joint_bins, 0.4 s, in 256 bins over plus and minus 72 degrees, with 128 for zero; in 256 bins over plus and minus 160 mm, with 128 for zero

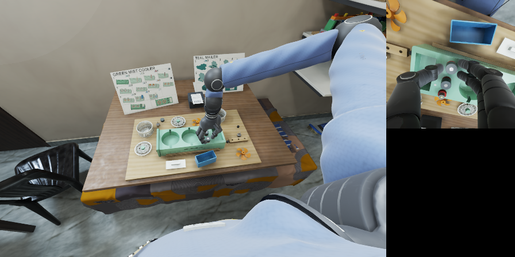R joints 98 50 -116 126 -71 -8 71, 579 -261 919, 0 0 -100, -6 100 0, 31, tips 0 -27 177, 15 26 178, -15 26 178. Torso joints 781. Base. Head -18 50. Camera 130 -30 1593, 61 -19 -77, -30 -95 0

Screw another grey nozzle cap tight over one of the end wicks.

128 128 128 128 128 128 128 40 128 132 128 128 123 128 128 123 128 128 128 128 128 128 128
